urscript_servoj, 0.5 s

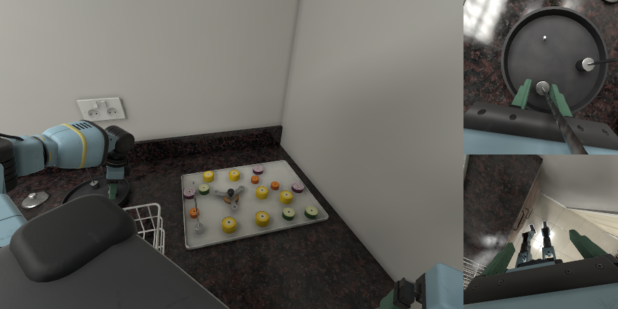R joints 162 15 -138 134 135 -43 71, 273 -111 228, 6 0 -100, 0 -100 0, 110. L joints 80 85 -94 74 81 -86 -39, 273 702 36, -30 18 -94, 51 86 0, 38. Torso joints 522. Base. Head 35 34. Camera 77 51 554, 68 47 -56, 57 -82 0
servoj([2.8210, 0.2563, -2.4068, 2.3336, 2.3528, -0.7475, 1.2475]) # right
rq_move(0) # right
servoj([1.3956, 1.4793, -1.6428, 1.2999, 1.4112, -1.4979, -0.6731]) # left
rq_move(167) # left
set_torso([0.522])
set_base([0.000, 0.000, 0.0000])
set_head([0.6092, 0.5947])

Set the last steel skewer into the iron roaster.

servoj([2.8212, 0.2564, -2.4075, 2.3351, 2.3526, -0.7462, 1.2478]) # right
servoj([1.7151, 1.4938, -1.9433, 1.3292, 1.4324, -1.5265, -0.6692]) # left
set_base([0.000, 0.000, -0.0003])
set_head([0.6079, 0.5948])
